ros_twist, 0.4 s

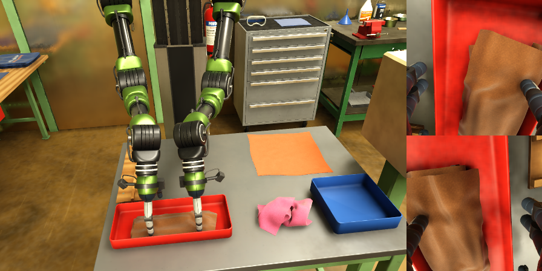R 724 -29 889, -8 0 -100, -100 -3 8, 116, tips 0 -68 146, 12 66 147, -12 66 147. L 713 100 889, -7 -1 -100, 99 15 -7, 116, tips 0 68 145, 12 -66 147, -12 -66 147. Base. Camera 1353 162 1560, -84 -4 -54, -3 100 -4

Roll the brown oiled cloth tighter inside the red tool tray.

right_twist: {linear: {x: -0.026, y: -0.003, z: -0.001}, angular: {x: 0.00, y: 0.00, z: 0.00}}
right_gripper: {position: 0.116}
right_thumb: {thumb_x: 0.000, thumb_y: 0.000, thumb_z: 0.000}
right_index: {index_x: 0.000, index_y: 0.000, index_z: 0.000}
right_middle: {middle_x: 0.000, middle_y: 0.000, middle_z: 0.000}
left_twist: {linear: {x: -0.025, y: -0.004, z: 0.001}, angular: {x: 0.00, y: 0.00, z: 0.00}}
left_gripper: {position: 0.116}
left_thumb: {thumb_x: 0.000, thumb_y: 0.000, thumb_z: 0.000}
left_index: {index_x: 0.000, index_y: 0.000, index_z: 0.000}
left_middle: {middle_x: 0.000, middle_y: 0.000, middle_z: 0.000}
cmd_vel: {linear: {x: 0.000, y: 0.000}, angular: {z: 0.000}}
